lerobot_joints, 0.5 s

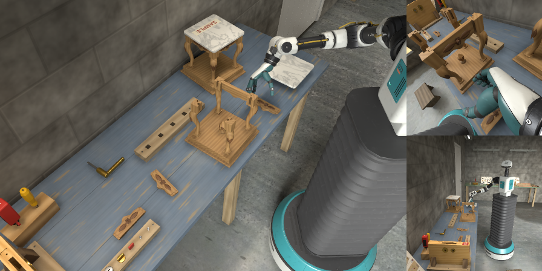R joints -9 52 101 83 -58 26, 390 -330 145, -16 73 -67, 94 -9 -32, 72, tips 15 3 124, 21 91 126, 4 90 126, -13 91 122, -26 90 109. Torso joints 457. Base. Camera 676 765 1268, -2 -62 -79, -100 3 0
{"j1.pos": -8.6, "j2.pos": 51.5, "j3.pos": 101.2, "j4.pos": 83.1, "j5.pos": -57.7, "j6.pos": 26.1, "grip.pos": 75, "thumb_x.pos": 15.0, "thumb_y.pos": 3.3, "thumb_z.pos": 124.5, "index_x.pos": 21.2, "index_y.pos": 90.5, "index_z.pos": 125.7, "middle_x.pos": 3.8, "middle_y.pos": 89.8, "middle_z.pos": 125.7, "ring_x.pos": -12.7, "ring_y.pos": 91.0, "ring_z.pos": 121.9, "little_x.pos": -26.5, "little_y.pos": 89.7, "little_z.pos": 108.9, "t1.pos": 457.2, "forward.pos": 0.0, "left.pos": 0.0, "turn_left.pos": 0.0}

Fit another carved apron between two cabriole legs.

{"j1.pos": -10.8, "j2.pos": 52.3, "j3.pos": 102.0, "j4.pos": 81.8, "j5.pos": -57.0, "j6.pos": 4.1, "grip.pos": 76, "thumb_x.pos": 15.0, "thumb_y.pos": 2.3, "thumb_z.pos": 124.5, "index_x.pos": 21.2, "index_y.pos": 89.9, "index_z.pos": 125.7, "middle_x.pos": 3.8, "middle_y.pos": 90.8, "middle_z.pos": 125.7, "ring_x.pos": -12.7, "ring_y.pos": 91.2, "ring_z.pos": 121.9, "little_x.pos": -27.1, "little_y.pos": 93.0, "little_z.pos": 107.6, "t1.pos": 457.2, "forward.pos": 0.1, "left.pos": -0.1, "turn_left.pos": 0.0}
